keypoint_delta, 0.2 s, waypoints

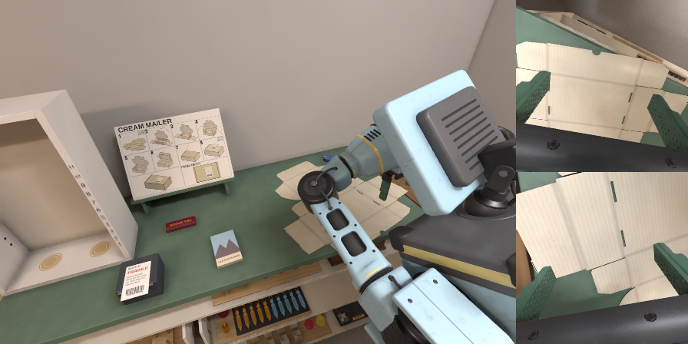R 460 629 869, -19 96 -19, -83 -26 -49, 110. L 392 531 605, 0 100 0, -88 0 -47, 110. Base. Camera 753, -5 58 81, 100 8 0

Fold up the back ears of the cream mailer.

R452490498529487533527529523 L501500499 B500500500
